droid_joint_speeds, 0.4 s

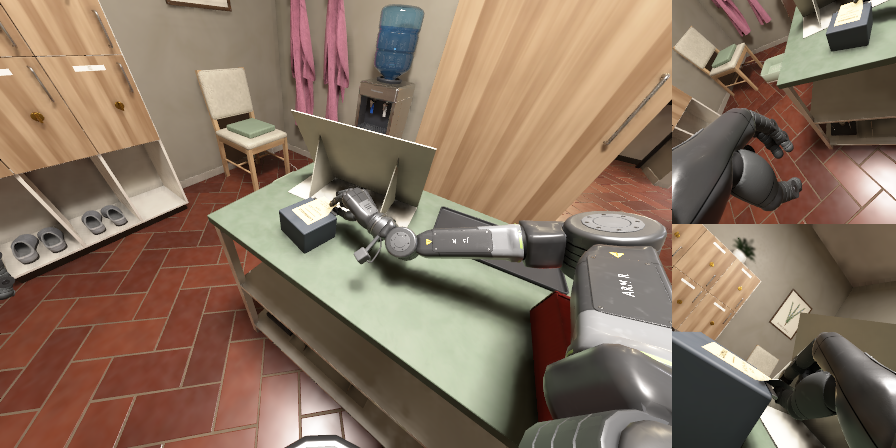R joints 102 68 -118 112 -49 -39 135, 613 -263 80, 79 23 -57, 55 16 82, 0, tips 15 43 123, 17 53 126, 6 44 72, -10 40 64, -21 39 58. L joints 124 76 -88 118 103 -72 16, 440 270 193, -5 -9 -99, -87 50 0, 31, tips 15 -24 124, 23 -70 125, 6 -70 125, -10 -40 66, -21 -39 60. Torso joints 171. Base. Head -25 32. Camera 166 -37 458, 66 -35 -66, -41 -91 8

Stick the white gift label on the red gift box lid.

[0.06, 0.03, 0.02, 0.05, 0.09, 0.04, -0.08, 0.99, 0.002, 0.001, 0.002, 0.000, -0.004, 0.000, 0.000, 0.000, -0.012, 0.000, 0.000, -0.010, 0.000, 0.000, -0.007, 0.00, 0.00, 0.00, 0.00, 0.00, 0.00, 0.00, 0.67, 0.000, 0.000, 0.000, 0.000, 0.000, 0.000, 0.000, 0.000, 0.000, 0.000, 0.000, 0.000, 0.000, 0.000, 0.000, 0.000, 0.000, 0.000, 0.000, 0.00, 0.00]
